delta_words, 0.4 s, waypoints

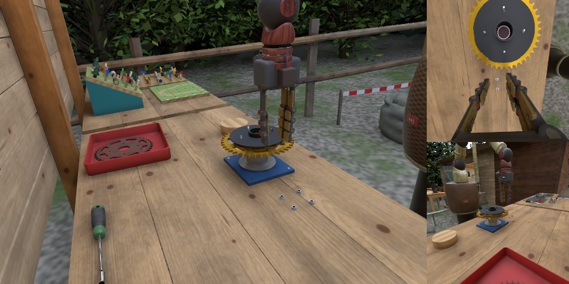R 128 277 631, -1 100 1, 93 1 38, 42. Base. Camera 435, -3 41 91, 100 8 0

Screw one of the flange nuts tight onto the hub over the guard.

R right 11 down 56 near 44 ccw 16 close 21 B500500500
